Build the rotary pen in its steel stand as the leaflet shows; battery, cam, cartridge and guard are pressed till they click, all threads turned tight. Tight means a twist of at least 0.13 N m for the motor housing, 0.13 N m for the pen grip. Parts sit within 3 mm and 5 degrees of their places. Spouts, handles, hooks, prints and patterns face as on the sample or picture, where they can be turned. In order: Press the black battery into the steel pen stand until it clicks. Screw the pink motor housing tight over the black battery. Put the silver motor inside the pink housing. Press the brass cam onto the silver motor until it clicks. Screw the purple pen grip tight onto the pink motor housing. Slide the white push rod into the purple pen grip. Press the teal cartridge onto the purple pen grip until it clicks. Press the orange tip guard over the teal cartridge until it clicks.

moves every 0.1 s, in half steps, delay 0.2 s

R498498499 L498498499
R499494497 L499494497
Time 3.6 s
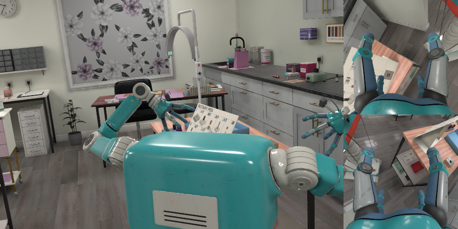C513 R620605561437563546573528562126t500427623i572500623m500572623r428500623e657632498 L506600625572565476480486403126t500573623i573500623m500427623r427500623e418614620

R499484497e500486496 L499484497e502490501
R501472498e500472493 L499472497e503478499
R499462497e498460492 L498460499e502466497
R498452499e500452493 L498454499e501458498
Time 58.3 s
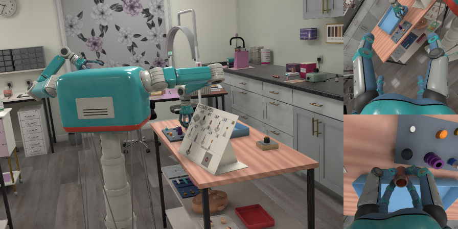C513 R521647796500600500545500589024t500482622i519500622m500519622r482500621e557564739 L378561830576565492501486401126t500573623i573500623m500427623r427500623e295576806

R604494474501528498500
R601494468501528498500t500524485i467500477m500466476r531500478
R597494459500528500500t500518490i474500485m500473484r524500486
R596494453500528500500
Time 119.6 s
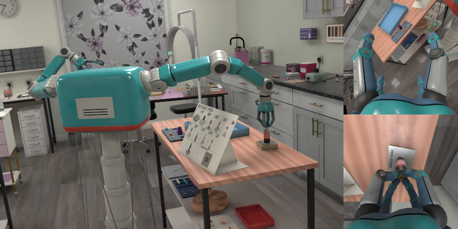C513 R617638728500600499587500450008t500490621i511500621m500511622r490500621e558548705 L378561830576565492501486401126t500573623i573500623m500427623r427500623e295576806

R501506498
hold
R500500500
hold
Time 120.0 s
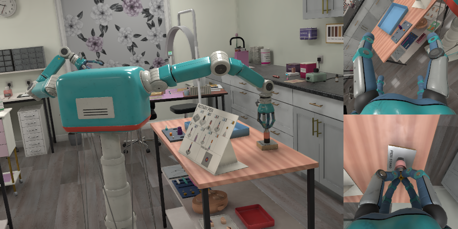C513 R617639728500600499587500450008t500490621i511500621m500511622r490500621e558549706 L378561830576565492501486401126t500573623i573500623m500427623r427500623e295576806

Rr537500465
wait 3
R500500500
hold
hold
R500500500500502500500t500515490i478500485m500477484r522500485
R498498499t500501500i499500500m500499500r501500500
Rt500499500i501500500m500501500r499500500
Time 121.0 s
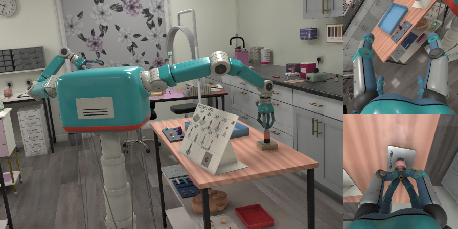C513 R617640728500600499587500450008t500490621i511500621m500511622r490500621e558549706 L378561830576565492501486401126t500573623i573500623m500427623r427500623e295576806

Rt500498500i502500500m500502500r498500500
R500500500t500497499i502500499m500502499r498500499
R500500500500498500500
hold
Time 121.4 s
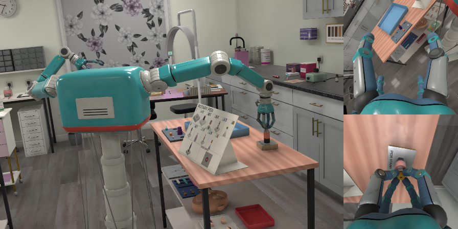C513 R617639728500600499586500450014t500486622i514500622m500514622r487500622e558549706 L378561830576565492501486401126t500573623i573500623m500427623r427500623e295576806

hold
R501488498t500499501i501500501m500502501r498500501
R501482498t500498501i502500501r497500501
R499480497t500498501i502500501m500503501r497500501
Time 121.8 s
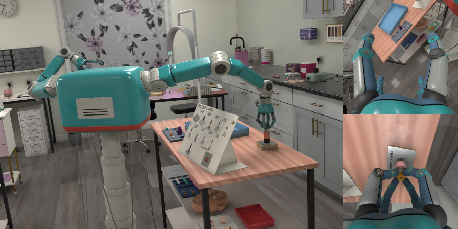C513 R617639728500600499587500450017t500485622i515500621m500515622r486500622e558549705 L378561830576565492501486401126t500573623i573500623m500427623r427500623e295576806

R498482499t500498501i502500501r497500501
R500488500502502501500
R500496500t500503501i498500501m500496501r503500501
R501500498500500500500t500504500i496500500m500496500
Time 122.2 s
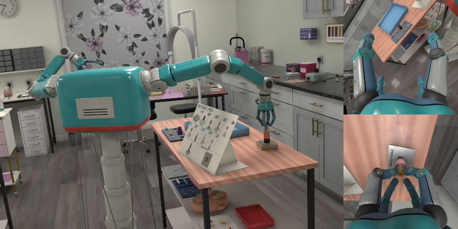C513 R617636728500600500586500450022t500483623i517500623m500518623r483500623e558547704 L378561830576565492501486401126t500573623i573500623m500427623r427500623e295576806

Rt500505500i495500500m500495500r505500500
Rt500505500i495500500m500494500r506500500
Rt500505500i495500500m500495500r506500500
Rt500505500i495500500m500494500r506500500
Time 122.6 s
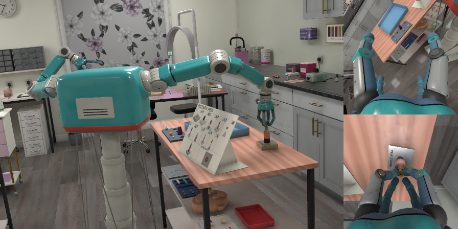C513 R617636728500600500586500450012t500488623i513500623m500513624r487500623e558548705 L378561830576565492501486401126t500573623i573500623m500427623r427500623e295576806

Rt500505500i495500500m500494500r506500500
Rt500505500i495500500m500494500r506500500
Rt500505500i494500500m500494499r506500499
Rt500503498i495500498m500494497r506500497
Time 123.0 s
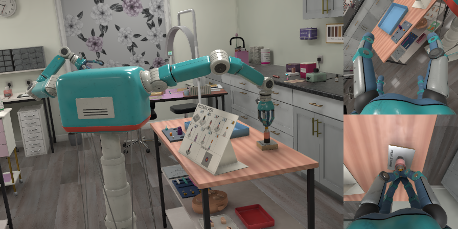C513 R617636728500600500586500450002t500493624i509500624m500508625r492500625e558548705 L378561830576565492501486401126t500573623i573500623m500427623r427500623e295576806

Rt500506497i491500496m500490495r510500495
Rt500507496i491500495r510500495
R498498499t500507497
R498502499
R498506499t500506497i492500496r510500495
R498512499
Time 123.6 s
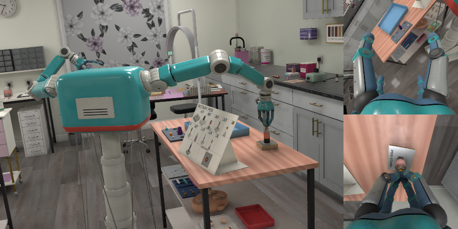C513 R617636728500600500586500450000t500494624i507500624m500507625r493500625e558547704 L378561830576565492501486401126t500573623i573500623m500427623r427500623e295576806

R497516501r509500496
R497522501
R497530501t500505497i493500496m500492496
R497534501499498502500
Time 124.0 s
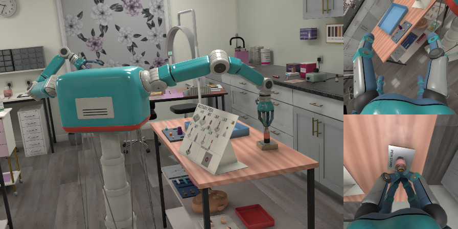C513 R617637728501600500586499449000t500494624i507500624m500507624r493500625e558548705 L377561830576565492501486401126t500573623i573500623m500427623r427500623e295576806

Rr508500496
hold
Rt500505497
Rm500493496r507500496
hold
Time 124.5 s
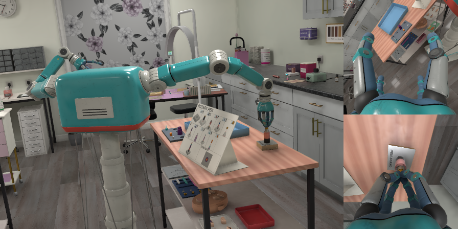C513 R617637728502600500586499450000t500493624i508500624m500506624r493500624e558548705 L377561830576565492501486401126t500573623i573500623m500427623r427500623e295576806

R499522502t500504497
R499510502
R499500502i493500497r507500497
R500490500
R498488499m500494497
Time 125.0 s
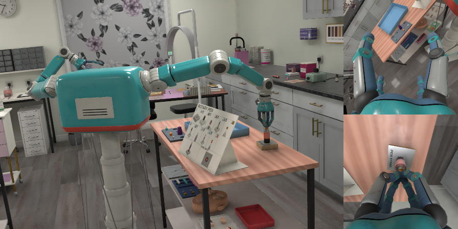C513 R617637728501600500587499450000t500493623i508500624m500507624r493500624e558548705 L378561830576565492501486401126t500573623i573500623m500427623r427500623e295576806

hold
Rr507500496
hold
R500498500t500504498i494500497
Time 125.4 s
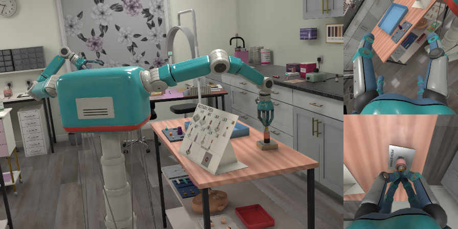C513 R616636728500600500587500450000t500493623i508500624m500507624r493500624e557547704 L378561830576565492501486401126t500573623i573500623m500427623r427500623e295576806

R493494508t500497499i500500498m500501498r500500498
R483490518t500486500i512500500m500513500r487500500
R465492533500498500500t500479500i519500500m500521500r479500500
R449498549500494500500i518500500m500519500
R438502561502482501500t500491500r488500500
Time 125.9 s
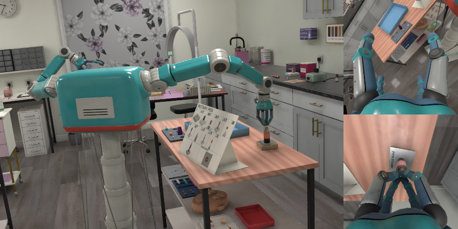C513 R614635730500600499587499450014t500485623i512500623m500512623r488500623e557545703 L378561830576565492501486401126t500573623i573500623m500427623r427500623e295576806

R436506565502472501500m500505500
R435508566500466500500i502500500
R433508565500462500500r500500499
R432508567500462500500t500501500r501500500
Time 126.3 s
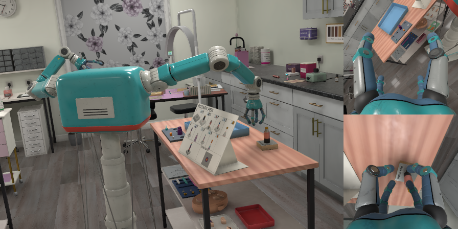C513 R601636744500600500593500464042t500472623i527500623m500527623r472500623e556543702 L378561830576565492501486401126t500573623i573500623m500427623r427500623e295576806

R432508567500462500500m500499500
R433506565500462500500
R432506563499462502500i499500500r501500500
R430508562500462500500
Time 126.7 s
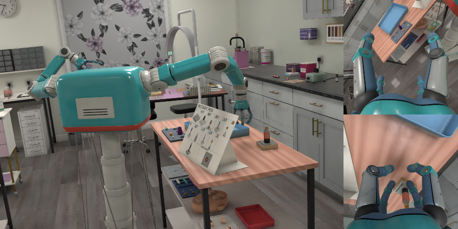C513 R587638758501600500600499492041t500473623i527500623m500527623r473500623e557545706 L378561830576565492501486401126t500573623i573500623m500427623r427500623e295576806

R429508561502462501500
R428508558500462500500
R428506558500462500500e505516544
R426508557500462500500
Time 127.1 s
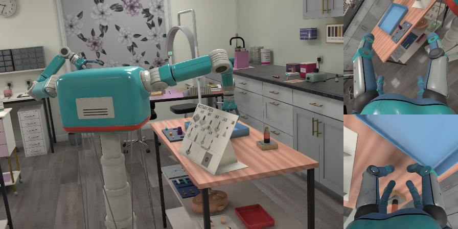C513 R574640770500600500599500516040t500473623i526500623m500527623r473500623e558547710 L378561830576565492501486401126t500573623i573500623m500427623r427500623e295576806

R424506556500462500500
R424508553500462500500
R422508552500462500500
R421508549500462500500
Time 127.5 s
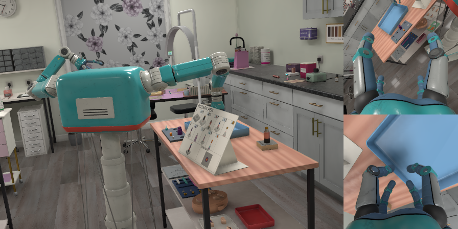C513 R558642782501600500590500544040t500473623i526500623m500527623r473500623e559551720 L378561830576565492501486401126t500573623i573500623m500427623r427500623e295576806

R421506549502462501500
R421506549502462501500
R420508547500462500500e484522569
R420508544500462500500
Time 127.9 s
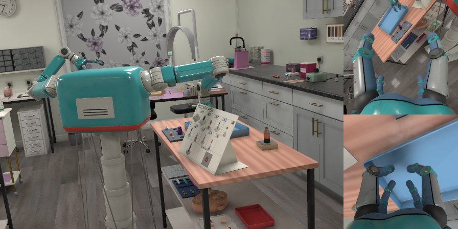C513 R539644795500600500572500570040t500473623i526500623m500527623r473500623e558558735 L378561830576565492501486401126t500573623i573500623m500427623r427500623e295576806

R417506545500464500500
R416506542500462500500
R419506541500462500500
R422506540500462500500
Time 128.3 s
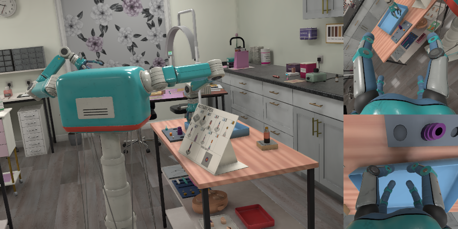C513 R522646805500600500549500587040t500473623i526500623m500527623r473500623e553563749 L378561830576565492501486401126t500573623i573500623m500427623r427500623e295576806

R426506536500464500500
R447504525500472500500
R467500513500482500500
R485498505502490501500
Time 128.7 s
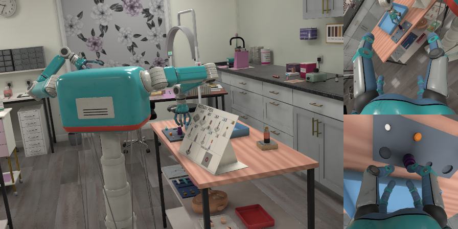C513 R506648814500600500524500597040t500473623i526500623m500527623r473500623e546567761 L378561830576565492501486401126t500573623i573500623m500427623r427500623e295576806

hold
hold
hold
hold
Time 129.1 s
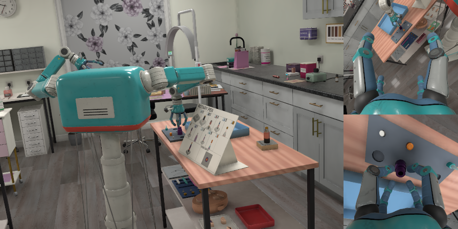C513 R503649815500600500517500598040t500473623i526500623m500527623r473500623e545568763 L378561830576565492501486401126t500573623i573500623m500427623r427500623e295576806

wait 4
R501506498
R501516498
R501528498
R500534500t500504500i496500500m500495500r505500500
R500530500t500510500i490500500m500490500
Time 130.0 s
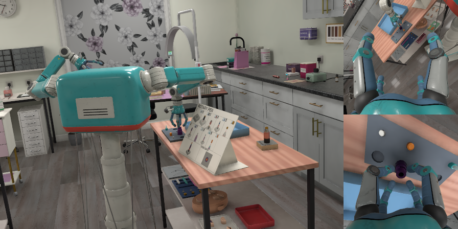C513 R503651815500600500518500598040t500473623i526500623m500527623r473500623e545569763 L378561830576565492501486401126t500573623i573500623m500427623r427500623e295576806

R499520497t500506500i495500500m500495500r505500500
R501510498t500505500i495500500m500494500r506500500
Rt500503500i496500500m500496500r506500500
Rt500505498i492500497m500491497r508500497
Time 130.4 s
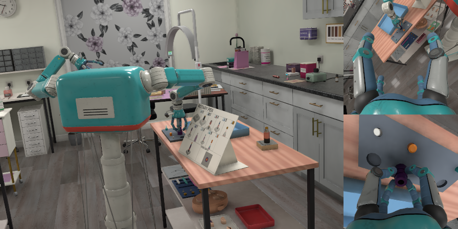C513 R503657815500600500518500598027t500480623i520500623m500520624r478500623e544573763 L378561830576565492501486401126t500573623i573500623m500427623r427500623e295576806

Rt500514493i480500489m500479489r519500490
Rt500519489i472500482m500472482r526500483
Rt500517490i476500485m500476484r522500486
R498494499t500515491i478500487m500477486r520500487
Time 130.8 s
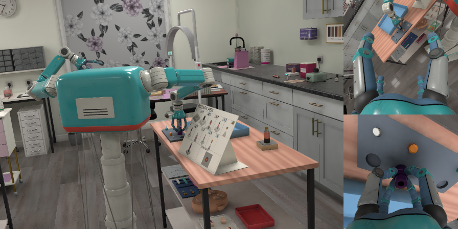C513 R503658815500600500518500598022t500482623i518500623m500518623r482500623e544573763 L378561830576565492501486401126t500573623i573500623m500427623r427500623e295576806

R499480497i477500487r521500488
R502462497t500517490i475500485m500475485r523500486e506474497
R517440491500504500500t500519489i472500482m500472482r525500484e515458486
R534426480500508500500t500520488i471500481m500471481r527500483
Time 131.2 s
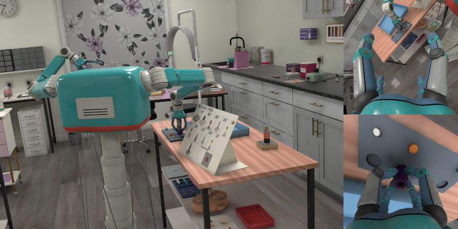C513 R503655815500600500518500598021t500483622i518500622m500517622r483500622e545571763 L378561830576565492501486401126t500573623i573500623m500427623r427500623e295576806

R562436468500516500500
R581460454500524500500t500523486i468500477m500468477r530500479
R593474450500528500500t500525483i465500473m500465473r533500475
R595482451500528500500t500527480i462500468m500462468r536500471
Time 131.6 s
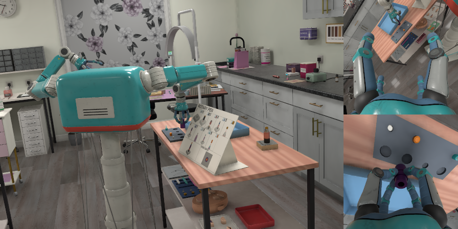C513 R510644811500600500524500597021t500483622i517500622m500517622r483500622e550563756 L378561830576565492501486401126t500573623i573500623m500427623r427500623e295576806

R593484450500528500500i463500469
R592486449500528500500t500527481
R591484446500528500500t500527480i462500468m500462467r536500470
R592484444498528499500t500523485i467500476m500466475r531500478
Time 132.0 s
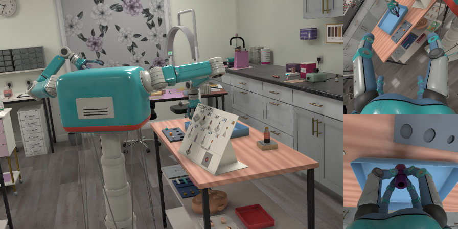C513 R533639799500600500546500589020t500483622i517500622m500517622r483500622e558556735 L378561830576565492501486401126t500573623i573500623m500427623r427500623e295576806

R591484441498528499500t500520488i471500480m500470479r528500482
R588484439500528500500
R585484436500528500500
R584484433500530500500
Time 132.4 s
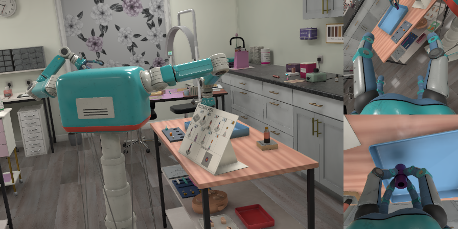C513 R553637787500600500563500577021t500483622i517500622m500517622r483500622e559550721 L378561830576565492501486401126t500573623i573500623m500427623r427500623e295576806

R583484432500530500500
R581484431500528500500
R579484430501528498500
R578484427501528498500
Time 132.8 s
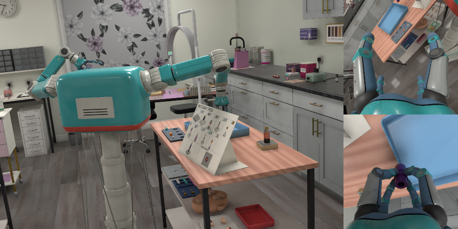C513 R570634773500600500579500562021t500483622i517500622m500517622r483500622e558545709 L378561830576565492501486401126t500573623i573500623m500427623r427500623e295576806

R578484425500528500500
R576486424500528500500
R574486423498528499500
R574484423498528499500
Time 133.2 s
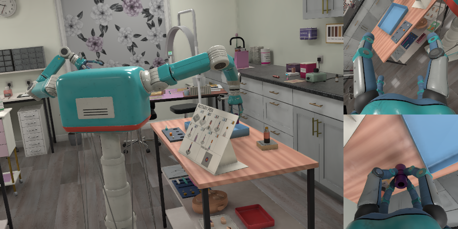C513 R585631760500600500589500546021t500483622i517500622m500517622r483500622e556542703 L378561830576565492501486401126t500573623i573500623m500427623r427500623e295576806

R574484423500528500500
R576486424500530500500
R572488426500530500500r527499483
R566490432500526500500
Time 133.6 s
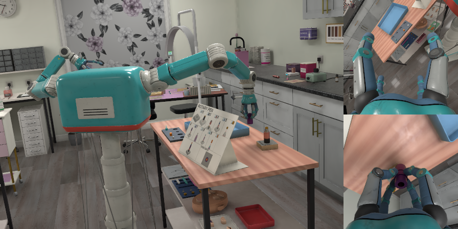C513 R603628741500600500597500524021t500483622i517500622m500517622r483500622e555540699 L378561830576565492501486401126t500573623i573500623m500427623r427500623e295576806

R550496448500520500500
R532502468499514497500
R514504483499508497500
hold
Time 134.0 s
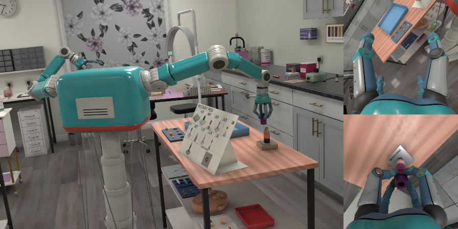C513 R615627729500600500600500508021t500483622i517500622m500517622r483500622e556542701 L378561830576565492501486401126t500573623i573500623m500427623r427500623e295576806

R500498500500500500500
hold
hold
hold
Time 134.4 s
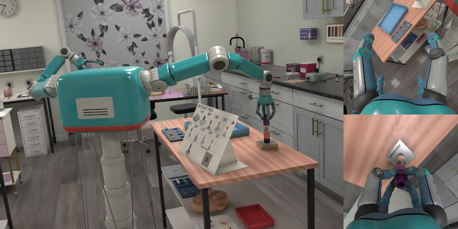C513 R617628727500600500600500504021t500483622i517500622m500517622r483500622e556543701 L378561830576565492501486401126t500573623i573500623m500427623r427500623e295576806

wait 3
R498496499
hold
hold
R500498500
hold
R500502500
R500506500
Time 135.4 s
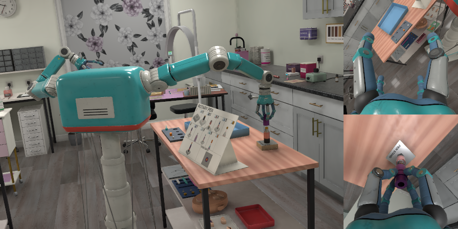C513 R616628728500600500600500504021t500483622i517500622m500517622r483500622e556543701 L378561830576565492501486401126t500573623i573500623m500427623r427500623e295576806

R498510499
R498512499
R498514499
R500514500
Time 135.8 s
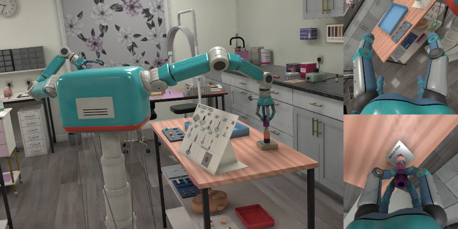C513 R616630728501600500600499504021t500483622i517500622m500517622r483500622e556544702 L378561830576565492501486401126t500573623i573500623m500427623r427500623e295576806

R501514498
R499514497
R498514499
R500514500
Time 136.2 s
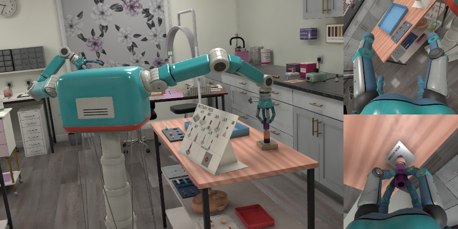C513 R616634728501600500600499504021t500483622i517500622m500517622r483500622e557546703 L378561830576565492501486401126t500573623i573500623m500427623r427500623e295576806

R500516500
R500520500t500523484i467499475m500466474r530499479
R500522500t500526482i464499471m500463470r534499475
Rt500529478i461500466m500461465r538500467
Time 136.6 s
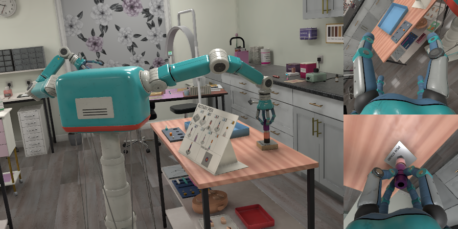C513 R616635728502600500600498504021t500483622i517500622m500517622r483500622e557547703 L377561830576565492501486401126t500573623i573500623m500427623r427500623e295576806

Rt500529479
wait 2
R500518500
R500512500
R500508500
R500504500
R500498500
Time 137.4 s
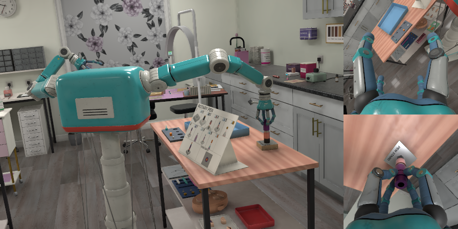C513 R616635728501600500600499504020t500483622i517500622m500517622r483500622e557546703 L377561830576565492501486401126t500573623i573500623m500427623r427500623e295576806

R500496500
R500494500
R501496498t500524484i466500474m500465473r533500475
R501500498t500521487i470500479m500470479r529500480
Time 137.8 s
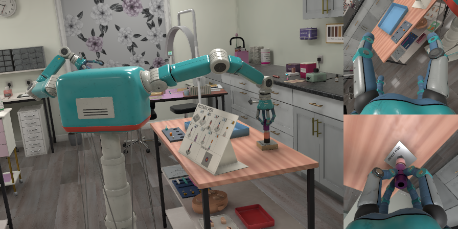C513 R616634728500600500600500504020t500483622i517500622m500517622r483500622e557546703 L378561830576565492501486401126t500573623i573500623m500427623r427500623e295576806

R501506498
R501508498
R499508497
R498508499
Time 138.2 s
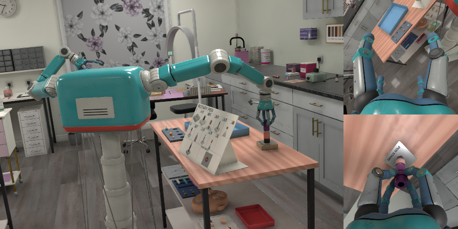C513 R617636728500600500600500504021t500483622i517500622m500517622r483500622e557547704 L378561830576565492501486401126t500573623i573500623m500427623r427500623e295576806

R500508500
R500506500t500522486i468500477m500468477r531500478
Rt500525483i465500473m500464472r534500474
Rt500528480i462500468m500462467r537500469
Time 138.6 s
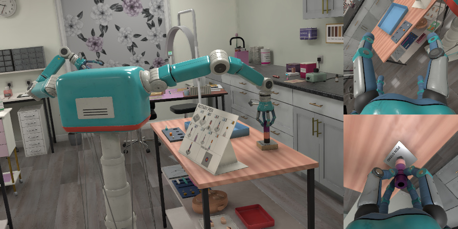C513 R617637728501600500600499504021t500483622i517500622m500517622r483500622e558548704 L378561830576565492501486401126t500573623i573500623m500427623r427500623e295576806

Rt500529479i461500466m500461465r538500467
R500506500499506502500
R500506500501544503500
R500506500502584501500
R498506499502604501500
R498506499502610501500
